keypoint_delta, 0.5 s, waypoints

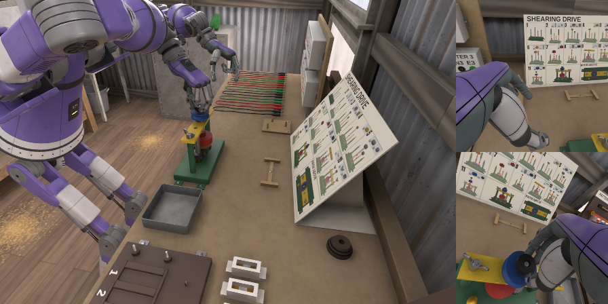R -87 332 706, -1 100 0, 85 1 -53, 20, tips 8 30 123, 24 67 125, 6 62 123, -10 40 60. L -10 317 903, -1 82 -57, -100 0 2, 41, tips 15 -8 124, 15 -85 125, 7 -44 74, -10 -40 66. Base. Camera 529, 0 58 82, 100 0 0

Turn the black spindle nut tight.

R501501504533500524468500477t500499500i500501500m500501501r500500500 L501501501500499499500499499t500500500i500499500m500500499r500500500 B500500500
